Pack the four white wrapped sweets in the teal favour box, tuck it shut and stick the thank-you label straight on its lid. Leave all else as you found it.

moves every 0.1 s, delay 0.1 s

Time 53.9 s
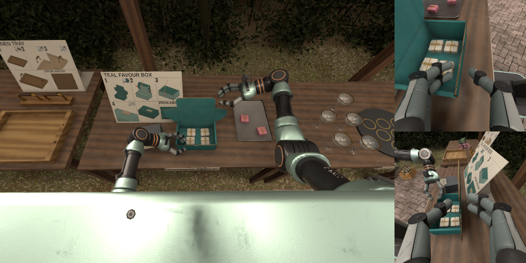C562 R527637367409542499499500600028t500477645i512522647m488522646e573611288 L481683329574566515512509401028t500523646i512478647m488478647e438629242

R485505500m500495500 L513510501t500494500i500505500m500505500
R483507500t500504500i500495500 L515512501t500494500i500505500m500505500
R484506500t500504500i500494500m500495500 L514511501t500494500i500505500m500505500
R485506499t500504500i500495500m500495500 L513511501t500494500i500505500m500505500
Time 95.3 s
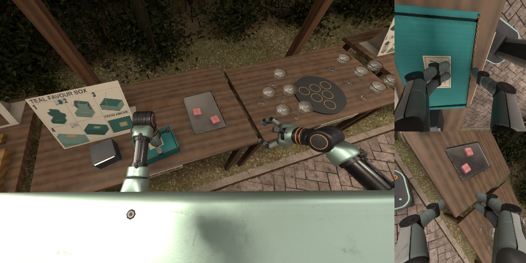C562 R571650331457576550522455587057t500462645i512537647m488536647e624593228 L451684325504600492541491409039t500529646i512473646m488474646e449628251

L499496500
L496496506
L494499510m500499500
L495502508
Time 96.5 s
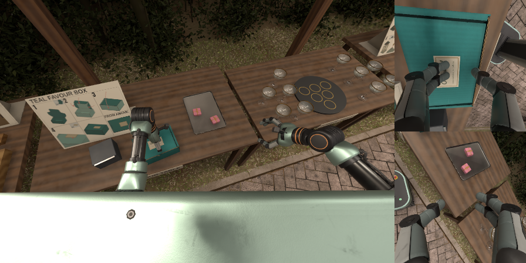C562 R571650331457576550522455587057t500462645i512537647m488536647e624593228 L449683330504600492541491409040t500529646i512472647m488472647e446627256

L497504503
hold
hold
L498500498
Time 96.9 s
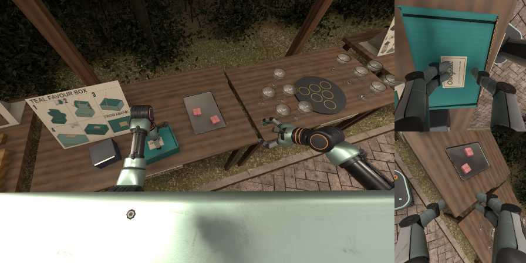C562 R571650331457576550522455587057t500462645i512537647m488536647e624593228 L448683332504600492541491409039t500529646i512473646m488473646e445627258

L496497497
L488497494
L482499490
L485503491
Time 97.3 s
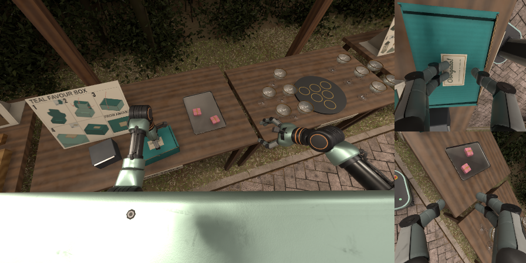C562 R571650330457576550522455587057t500462645i512537647m488536647e624593228 L446683331504600492541491409040t500529646i512472647m488472647e443627256

L492504496
L497504498
hold
L499500498i500499500m500499500
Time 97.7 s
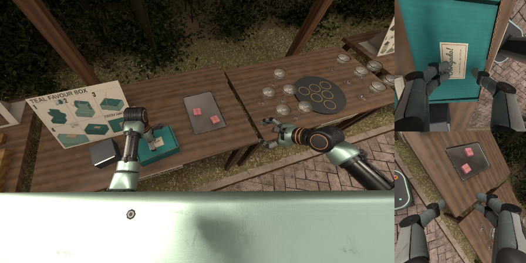C562 R571650331457576550522455587057t500462645i512537647m488536647e624593229 L442683330504600493541491409040t500529646i512473646m488473646e440627255

L500498496
L502498491
L505499487
L504502490
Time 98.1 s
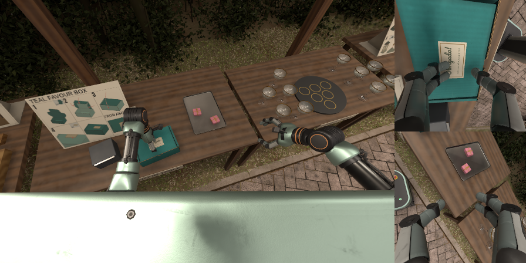C562 R571650330458576550522455587057t500462645i512537647m488536647e625593228 L443683327504600492541491409040t500529646i512472646m488472646e441628252

L502504495
hold
hold
Li500500501m500500501
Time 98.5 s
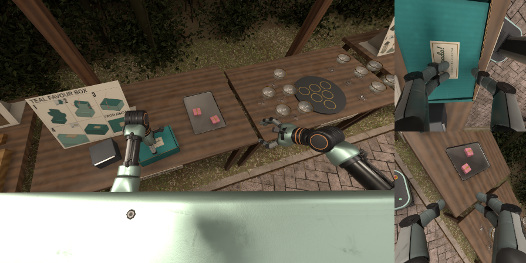C562 R571650331457576550522455587057t500462645i512537647m488536647e624593229 L443683326504600492541491409040t500529646i512472646m488472646e441628251

L500503498
hold
hold
L500498498t500508500i500490501m500490501
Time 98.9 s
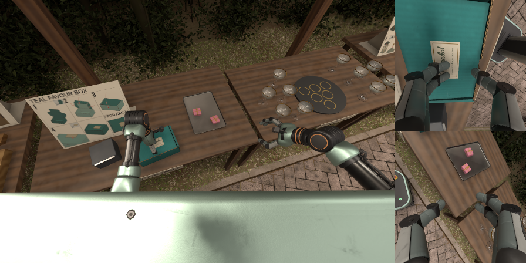C562 R571650331457576550522455587057t500462645i512537647m488536647e624593228 L443683326504600493541492409040t500529646i512472646m488472646e442628251

L499492498t500515500i500481501m500480501
L496479499501502500500i500479500m500480500
L490466498504504501500i500491499m500491499
L475462496510509503500i500500499m500500499
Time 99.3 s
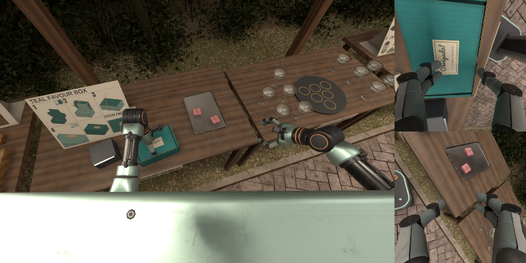C562 R571650330457576550522455587057t500462645i512537647m488536647e624593228 L442675325503600494539494408072t500543646i512454647m488454647e441628250

L462466493516514504500
L455471492519517505500m500502500
L454475492520518505500
L460479494518517504500
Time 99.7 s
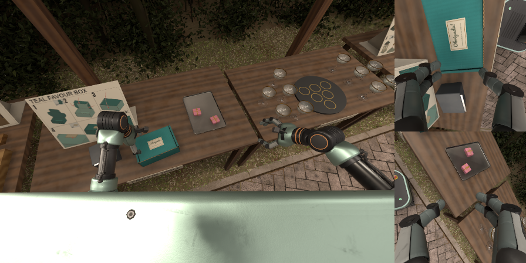C562 R571650330457576550522455587057t500462645i512537647m488536647e624593228 L425663324498598519518519403071t500544646i512456647m488456647e419626236

L467481495516515503500
L478485497512511502500
L490492498506506501500
L497497499502502500500
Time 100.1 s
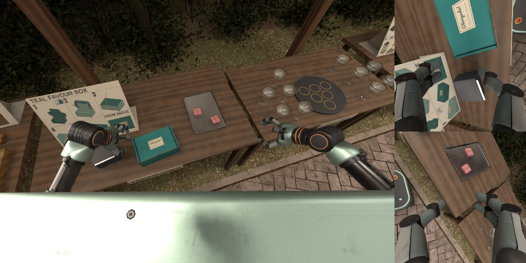C562 R571650331458576550522455587057t500462645i512537647m488536647e625593229 L416657323499593536500536407070t500544646i512457647m488457647e395614226

hold
hold
hold
hold
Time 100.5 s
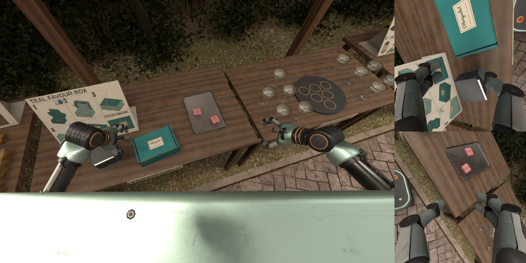C562 R571650331457576550522455587057t500462645i512537647m488536647e624593228 L416657323499593536501536407070t500544646i512457647m488457647e394613226

hold
hold
hold
hold
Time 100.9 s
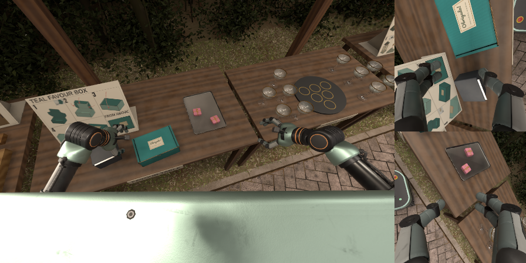C562 R571650331458576550522455587057t500462645i512537647m488536647e624593228 L416657323499593536501536407070t500544646i512457647m488457647e394613226

L500499499
hold
hold
hold
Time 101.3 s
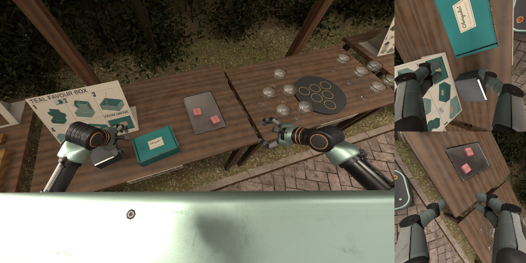C562 R571650331458576550522455587057t500462645i512537647m488536647e624593228 L416657323499593536501536407070t500544646i512457647m488457647e394613226

done
